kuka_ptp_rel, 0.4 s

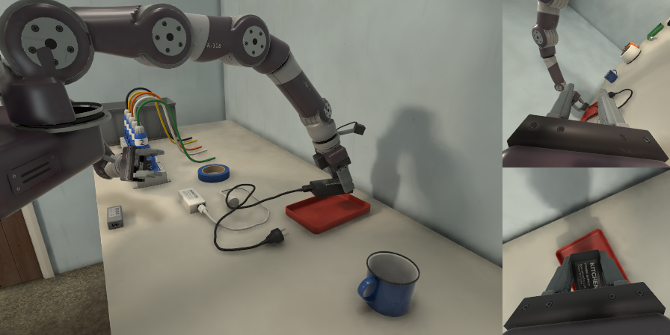R joints 46 88 -7 54 -24 22 -138, 472 -666 85, 17 -40 -90, -92 -38 0, 50. L joints -22 98 18 39 -86 -104 143, 374 -174 160, -40 -89 24, -50 -1 -87, 46. Torso joints 837. Camera -364 -538 465, 91 14 -38, 15 -99 -1

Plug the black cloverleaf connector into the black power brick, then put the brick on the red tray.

R: PTP_REL {A1 -0.07, A2 1.10, A3 -0.02, A4 -1.02, A5 -0.10, A6 -0.02, A7 0.16}
R: GRIP(39.4)
L: PTP_REL {A1 -0.01, A2 0.03, A3 -0.03, A4 -0.03, A5 0.02, A6 0.01, A7 0.05}
